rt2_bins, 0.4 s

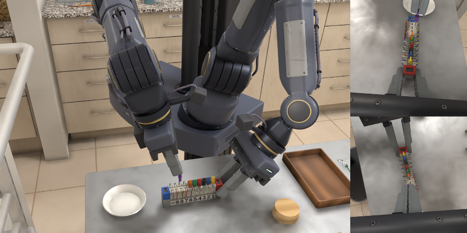R 389 323 90, -21 23 -95, 67 74 3, 1. L 314 382 24, 54 -37 -75, -56 -83 0, 19. Camera 784 678 557, -62 -56 -55, -68 74 1

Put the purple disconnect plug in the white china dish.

0 148 106 125 160 147 58 255 129 132 128 127 128 166 255
